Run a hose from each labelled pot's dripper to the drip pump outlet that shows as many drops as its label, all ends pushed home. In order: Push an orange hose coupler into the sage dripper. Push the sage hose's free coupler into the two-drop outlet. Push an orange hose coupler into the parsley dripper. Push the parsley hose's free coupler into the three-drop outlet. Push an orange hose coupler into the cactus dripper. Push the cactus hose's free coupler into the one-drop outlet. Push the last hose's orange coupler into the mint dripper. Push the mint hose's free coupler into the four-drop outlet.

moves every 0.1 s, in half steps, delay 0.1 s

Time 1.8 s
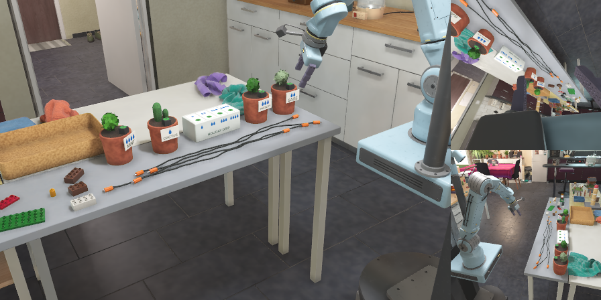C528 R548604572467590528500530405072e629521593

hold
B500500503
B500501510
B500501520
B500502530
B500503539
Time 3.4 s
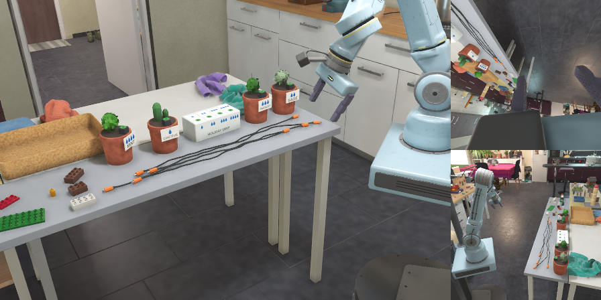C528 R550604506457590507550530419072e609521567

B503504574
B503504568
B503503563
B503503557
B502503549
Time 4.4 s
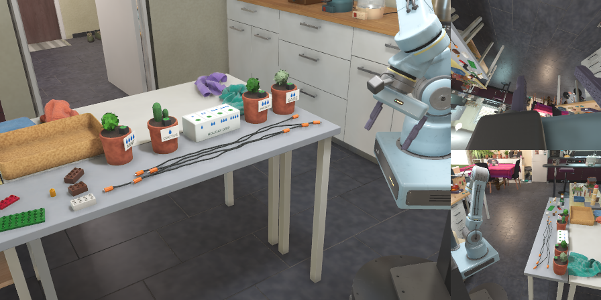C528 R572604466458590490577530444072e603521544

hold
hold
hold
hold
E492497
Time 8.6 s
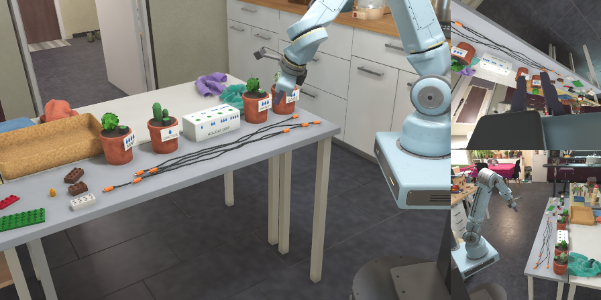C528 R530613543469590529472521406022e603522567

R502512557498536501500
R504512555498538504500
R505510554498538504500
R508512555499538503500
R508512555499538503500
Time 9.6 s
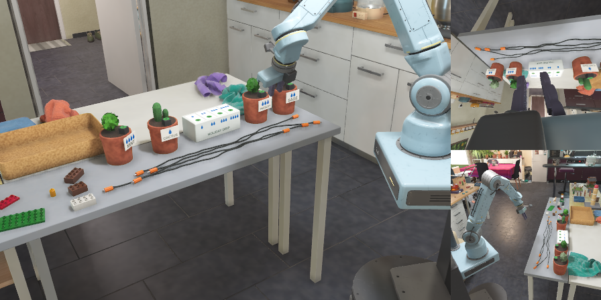C528 R534620573490590542416515448022e601525574

R518514551499538503500
R519514550502538503500
R521514549502538503500
R521514549501536504500
R523514548499536503500
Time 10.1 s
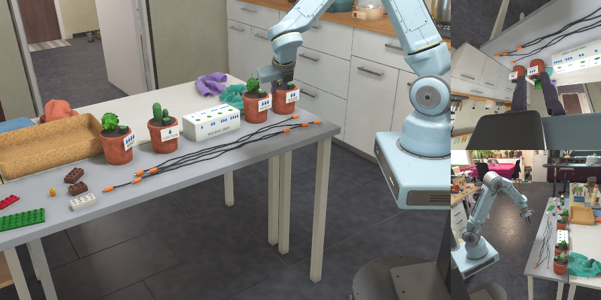C528 R539624587503590543402512482022e600526578

R524516546501538502500
R524516546504538502500
R525518548504538502500e498510526
R526518545502536503500e500512529
R528520544502536503500
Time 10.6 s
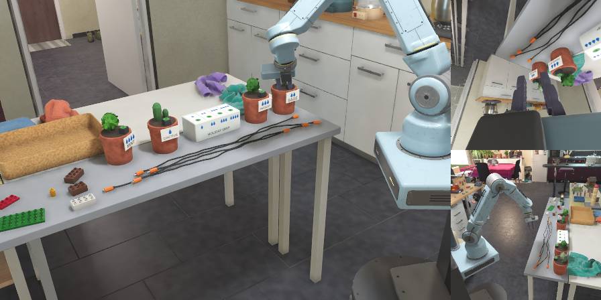C528 R546628601516590541402509518022e599529583

R528520544502538503500
R528522544504538502500
R528522541503536501500
R530524540503536501500
R531528542504538502500
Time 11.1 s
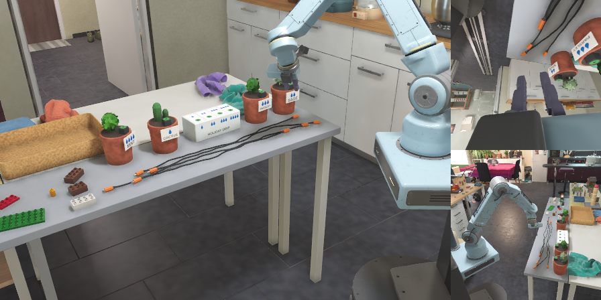C528 R553634613528589535414506551022e598532590

R530530540504538502500
R530530537503536501500
R532536536503536501500
R532540536503538501500
R531544535503536501500e498530543
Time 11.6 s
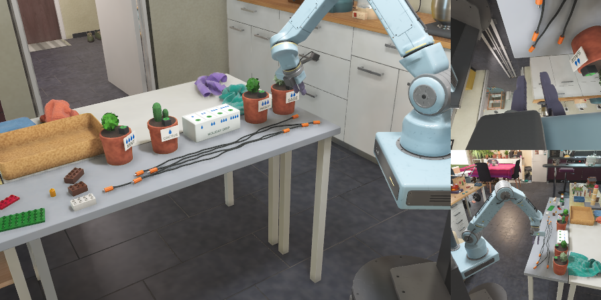C528 R562643624538589526438503579022e597538598

R531548532503536501500
R529552529504534499500
R527556525504532499500
R522556519503524501500
R519552514501514502500
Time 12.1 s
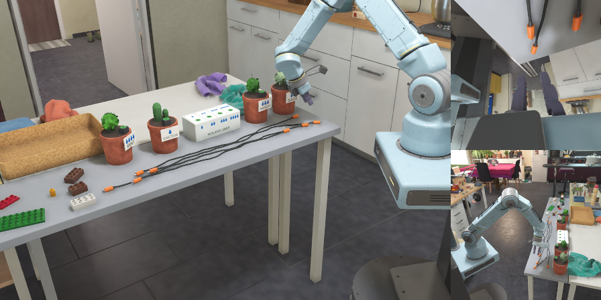C528 R570657633545588514468501595022e595547609

R514544510
R509534506500502500500
R504518502
hold
hold
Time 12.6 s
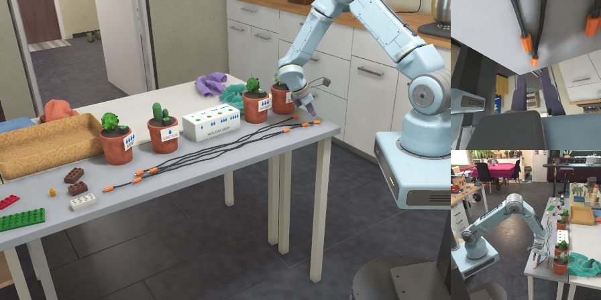C528 R574667635546588511475500597022e593554614

hold
R503508505500506500500
R508514512500514500500
R506518513500518500500
R506520508500520500500
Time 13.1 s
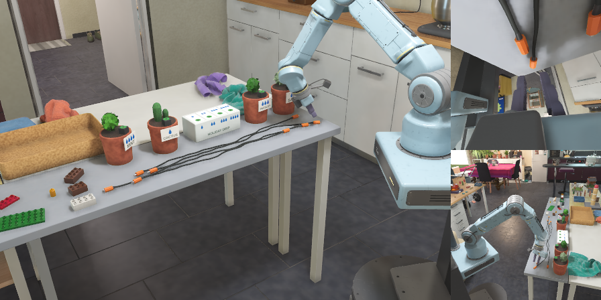C528 R575669637546588508482500598022e593555616

R506522505500520500500e505522521
R506522505500518500500e505522521
R508526504500510500500
R508528504
R507524503
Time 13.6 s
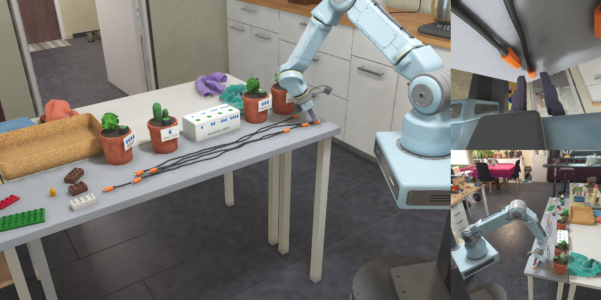C528 R576676638547588502496500600022e593561621

R503518501
R502508499
hold
R500504500500500500490
R500504500500500500490
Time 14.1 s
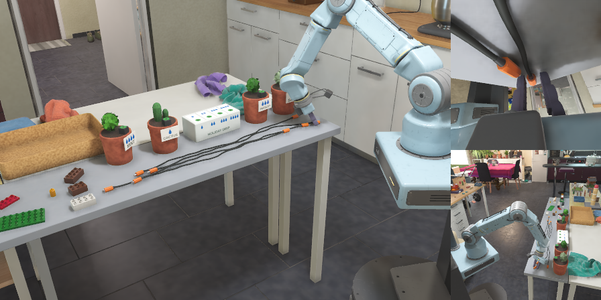C528 R577679638547588502496500600022e593564622

R500504500500500500490
R500504500500500500493
R500504500500500500493
R500504500500500500494
hold
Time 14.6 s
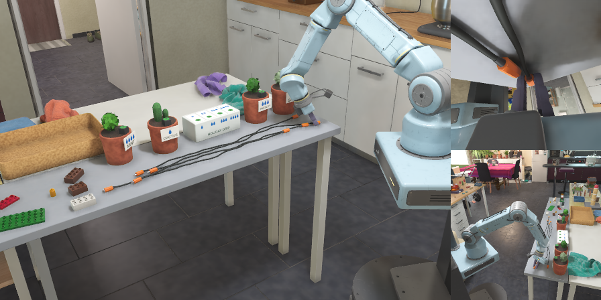C528 R577679638547588502496500600012e592564622

hold
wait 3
Re482496484
R502504499e468492471
Re465494470
Re466496472
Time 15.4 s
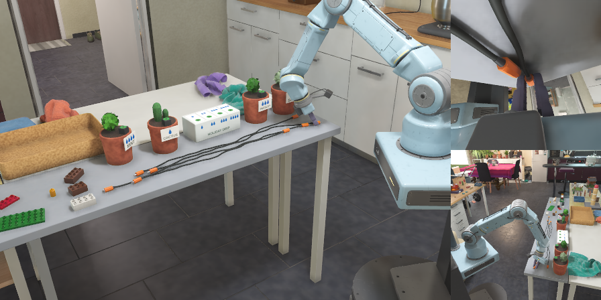C528 R577679638547588502496500600012e589563619

Re468498471
Re468500471
R504490495
R508470490
R508446487501500502500
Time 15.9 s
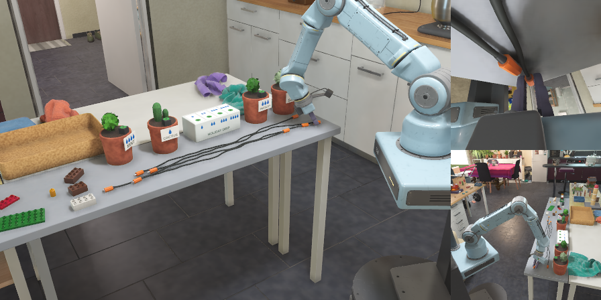C528 R578677638547588502496500600012e582561612

R507434488502498503500
R499434496506496513500
R495444506513492523500
R490454514516490528500
R485464517517492529500
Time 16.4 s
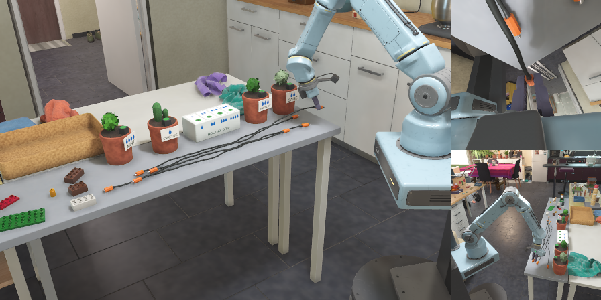C528 R578661637535593511492492599012e591546604

R482470520520494530500
R483472521521496531500
R482472520520498533500
R483472521519498531500
R484474518519500531500
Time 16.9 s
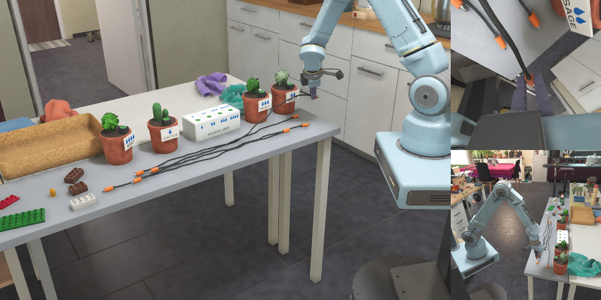C528 R573652643506595529493471595012e598535596

R484474518517502532500
R484472518517504532500
R484472518517506532500
R482474517515508533500
R484474516514510532500
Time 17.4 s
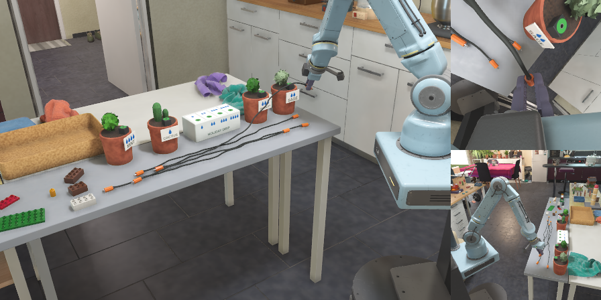C528 R568645647480587544508456590012e594532584

R485474517512512533500e484502480
R485474517512512533500
R488476518510514532500
R487480516507516532500
R488480518506516530500
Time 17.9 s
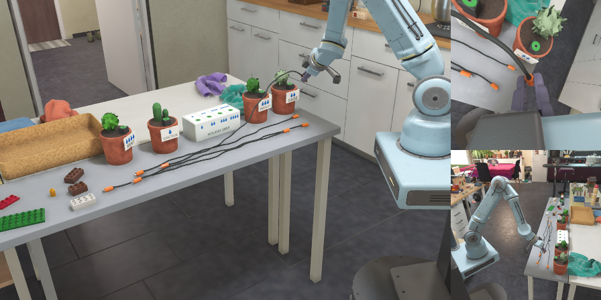C528 R565638652461573557533453582012e589533578

R488480515504518531500
R488482515501518530500
R488486515500518532500
R490488517500520532500
R488490515497520528500
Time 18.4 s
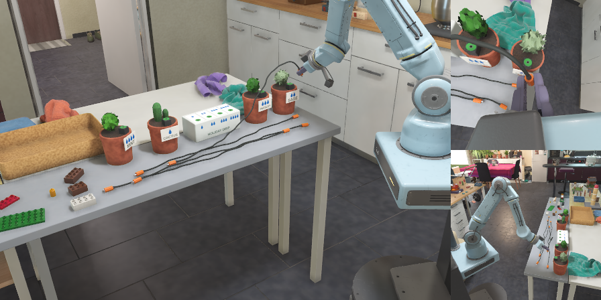C528 R561633657453558566559465573012e589533580

R488494518494520531500
R488496518493520529500
R486500519492520527500
R483502521491518526500
R485506525491514523500
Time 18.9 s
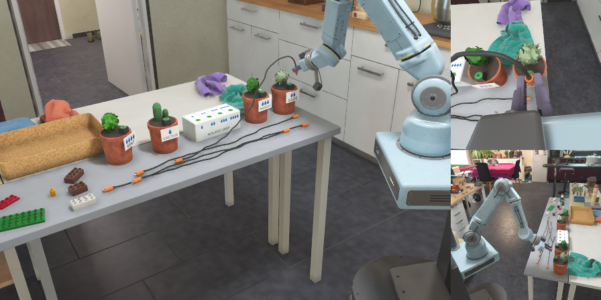C528 R558632662451549572578489561012e588535584

R485508525492512517500
R484510523497506509500
R484510523499502503500
R491508516
R495504506
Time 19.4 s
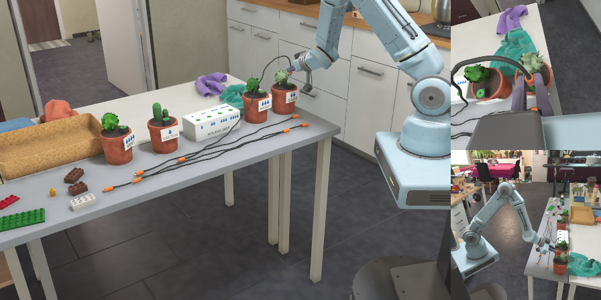C528 R554634668451547573583500556012e586539590

hold
hold
hold
hold
hold
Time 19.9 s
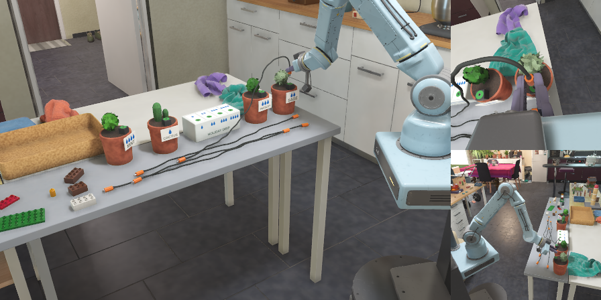C528 R553634668451547573583500556012e586540590

hold
hold
hold
hold
R503516501
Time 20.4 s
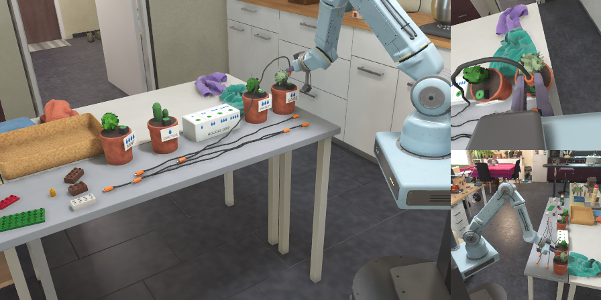C528 R553634668451547573583500556012e586540590

R504532502501500502500
R501536502
R501530502
R503522501
R500518500
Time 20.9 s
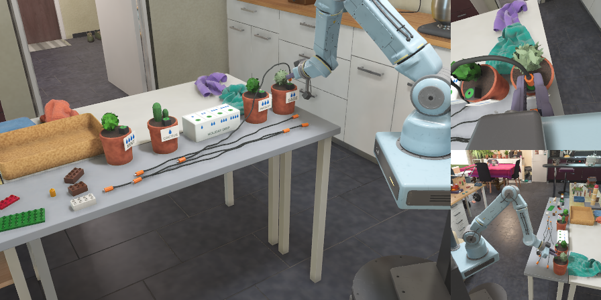C528 R554642669451547574583500556012e582545594

R499514498
R499518498
R500522500
R501524502
R501530502494502499500
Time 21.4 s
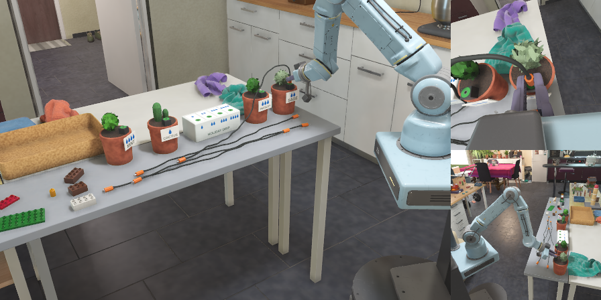C528 R554643669450545574583500556012e581547595

R501530502
R500526500
hold
hold
R500520500496500498500
R500514500500500500500
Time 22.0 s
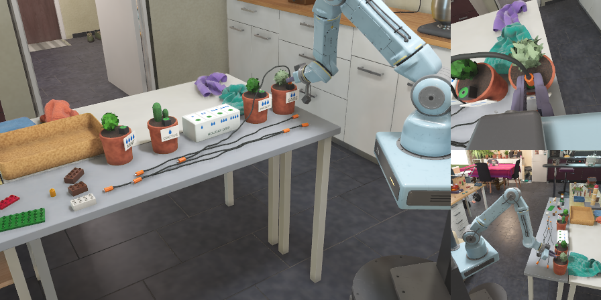C528 R554645669450544575583500555012e580549596

R500508500
R500502500
hold
R500502500497500499510
hold
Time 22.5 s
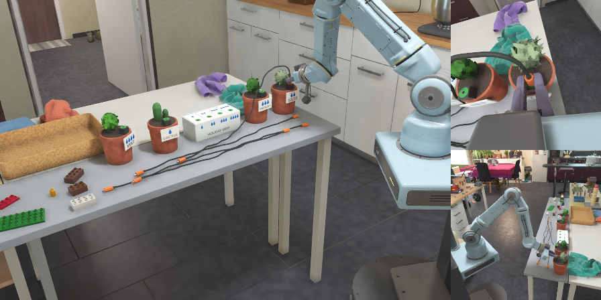C528 R554644669450543575583500555012e580549596

hold
hold
hold
R501496494e495498489
R504488488e498490482
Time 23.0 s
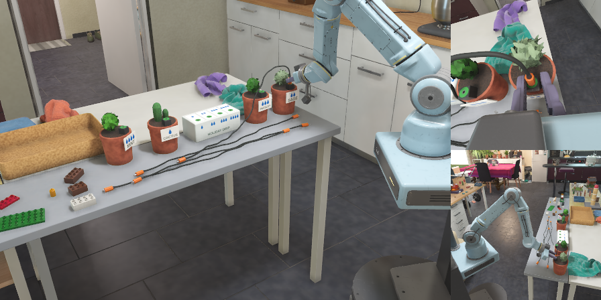C528 R554645668450544575583501555022e580548596

R509478477e508478480
R510470469e517466472
R503452462493506500500
R495436457484510501500
R484424455478514503500
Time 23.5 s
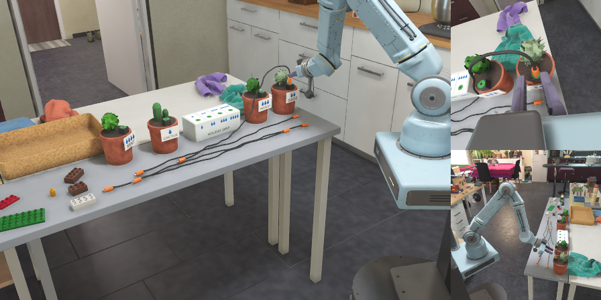C528 R555635660452547574585503553022e584541588

R472420456475516502500
R461424456473518504500
R456432457472518502500
R452446458472516502500
R450458459475516502500
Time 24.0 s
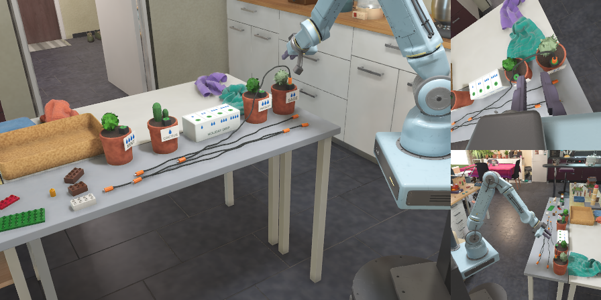C528 R546615648462563567592517537022e596525566

R446470457473518504500
R439480452472518505500
R434494448471518503500
R429510445470520501500
R429524445471520503500
